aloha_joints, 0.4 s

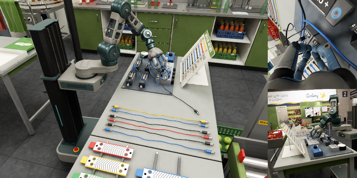R joints -11 -43 19 127 49 29 -49, 568 119 924, 48 -45 -75, 33 89 -33, 9, tips 0 -17 156, 11 0 154, 0 11 154, -20 0 157. Torso joints 567. Base. Camera 572 -1043 1584, -14 80 -59, 99 17 -1
[-0.187, -0.756, 0.334, 2.211, 0.855, 0.512, -0.859, 0.05, 0.000, -0.017, 0.156, 0.011, 0.000, 0.154, 0.000, 0.011, 0.154, -0.020, 0.000, 0.157, 0.567, 0.000, 0.000, 0.000]

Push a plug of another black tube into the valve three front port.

[-0.186, -0.754, 0.348, 2.209, 0.845, 0.503, -0.852, 0.00, 0.000, -0.004, 0.150, -0.002, 0.000, 0.147, 0.000, -0.002, 0.147, 0.000, 0.000, 0.147, 0.567, 0.000, 0.000, 0.000]
